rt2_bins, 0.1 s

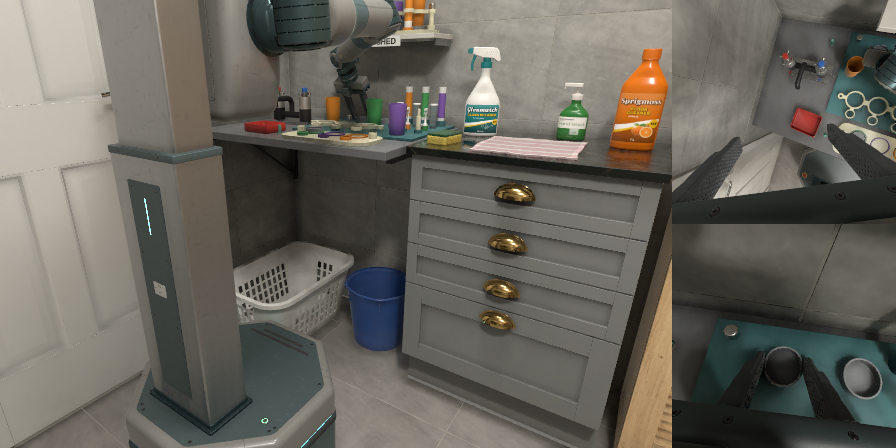R 826 93 903, 53 0 -85, -1 -100 0, 57. L 497 264 1334, 7 31 -95, 42 -87 -25, 128. Base. Camera -654 -836 1093, 76 55 -35, 58 -81 -1

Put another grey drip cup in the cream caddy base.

0 126 127 132 128 128 128 146 128 128 128 128 128 128 0 128 128 128
